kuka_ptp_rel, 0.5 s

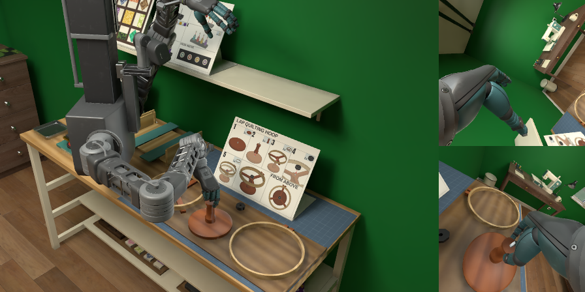R joints 91 46 -92 131 63 -115 132, 424 -187 124, 1 0 -100, 61 -79 1, 22, tips 15 21 124, 15 72 125, 6 45 63, -10 43 55. L joints 153 -4 -81 43 101 -80 4, 436 -115 733, 56 4 -83, -58 73 -36, 96, tips 15 12 123, 21 -106 124, 4 -106 125, -13 -107 122. Torso joints 273. Base. Camera 520 -1417 1098, -5 86 -51, 100 7 3

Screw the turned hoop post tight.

R: PTP_REL {A1 16.63, A2 -10.63, A3 -17.37, A4 -13.74, A5 28.84, A6 4.44, A7 34.68}
R: GRIP(6.8)
L: PTP_REL {A1 0.03, A2 -0.17, A3 0.01, A4 -0.31, A5 0.02, A6 -0.02, A7 -0.12}
